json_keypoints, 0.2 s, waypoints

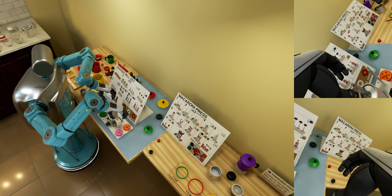R 599 -287 325, 0 0 -100, 99 17 0, 44, tips 15 17 124, 24 76 125, 6 76 125. L 510 -96 274, 9 3 -100, -98 -18 -9, 33, tips 15 -23 124, 24 -71 125, 6 -71 125. Base. Camera 771 -919 1199, 0 67 -75, 100 0 0
{"right": {"points": [599.2, -287.2, 444.7, 567.4, -292.4, 324.7, 630.4, -281.4, 324.6], "thumb": [15.3, 17.2, 124.4], "index": [24.1, 76.3, 125.0], "middle": [6.4, 76.0, 125.2]}, "left": {"points": [499.6, -99.4, 393.7, 484.0, -100.3, 271.8, 535.7, -90.8, 276.5], "thumb": [15.1, -23.1, 124.3], "index": [23.9, -70.6, 125.4], "middle": [6.5, -71.1, 125.2]}, "base": [0.0, 0.0, 0.000]}

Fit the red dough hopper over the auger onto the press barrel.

{"right": {"points": [599.6, -287.2, 444.2, 567.7, -292.3, 324.3, 630.9, -281.3, 324.2], "thumb": [15.4, 17.8, 124.7], "index": [24.1, 76.6, 125.1], "middle": [6.4, 75.9, 125.0]}, "left": {"points": [508.5, -76.4, 410.0, 476.9, -80.0, 287.0, 558.7, -65.2, 293.8], "thumb": [15.1, -5.4, 124.3], "index": [23.9, -88.3, 125.4], "middle": [6.5, -88.2, 125.2]}, "base": [-0.1, 0.0, 0.000]}
